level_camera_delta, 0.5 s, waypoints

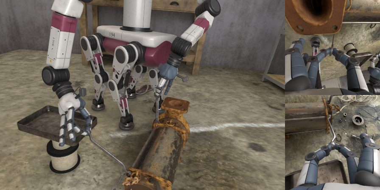R -170 398 535, 56 70 -44, -48 -16 -86, 0, tips 0 -6 143, 23 78 145, 0 4 146, -23 89 140. L 101 345 796, -33 94 -7, -36 -19 -91, 0, tips 0 6 144, 23 -78 145, 0 -7 147, -23 -78 145. Camera 660, 3 41 91, 100 -7 0

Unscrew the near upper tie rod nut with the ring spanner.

R504494500500500495500t500526483i500500500m500459467r500500500 L496502501494500484500t500473482i500500500m500542465r500500500
